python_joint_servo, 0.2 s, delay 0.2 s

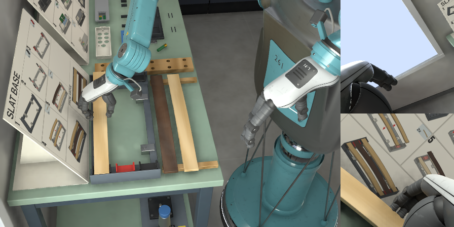R joints 110 28 -113 86 60 -71 89, 641 -188 59, -2 -5 -100, 93 -37 0, 31, tips 16 23 125, 23 69 125, 5 70 125. L joints 118 53 -50 105 83 -115 46, 468 289 397, 0 0 -100, -100 0 0, 96, tips 15 12 123, 21 -106 124, 4 -106 125. Torso joints 229. Base. Camera 876 658 961, -33 -61 -72, -89 46 2
right.servo_j([1.914, 0.483, -1.965, 1.501, 1.048, -1.232, 1.558])
right.gripper.move(0.031)
right.move_thumb(0.016, 0.023, 0.125)
right.move_index(0.023, 0.069, 0.125)
right.move_middle(0.005, 0.070, 0.125)
left.servo_j([2.058, 0.921, -0.877, 1.826, 1.453, -2.010, 0.804])
left.gripper.move(0.096)
left.move_thumb(0.015, 0.012, 0.123)
left.move_index(0.021, -0.106, 0.124)
left.move_middle(0.004, -0.106, 0.125)
torso.move(0.229)
base.move(0.000, 0.000, 0.000)

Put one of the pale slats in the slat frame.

right.servo_j([1.895, 0.500, -1.957, 1.514, 1.027, -1.202, 1.586])
right.gripper.move(0.017)
right.move_thumb(0.021, 0.065, 0.107)
right.move_index(0.020, 0.040, 0.115)
right.move_middle(0.004, 0.054, 0.119)
